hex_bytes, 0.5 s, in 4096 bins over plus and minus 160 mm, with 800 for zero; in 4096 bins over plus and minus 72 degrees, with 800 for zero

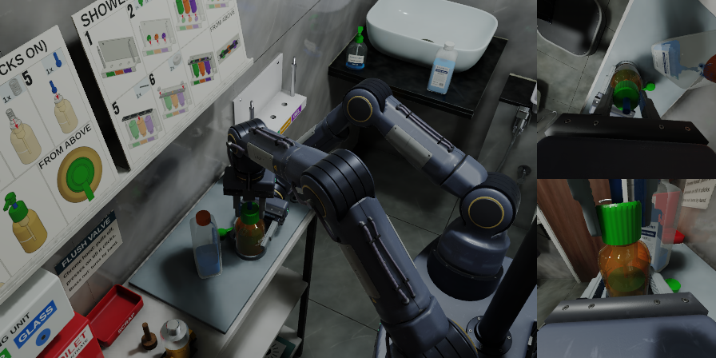R -35 1042 848, -40 20 -89, -91 0 41, 71. L -32 953 855, 0 100 0, -100 0 8, 44. Base. Camera 1098, 1 70 71, 100 -1 0

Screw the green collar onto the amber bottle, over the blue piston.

80080080080080080061C8028018057FC7FFE76A0F800800800
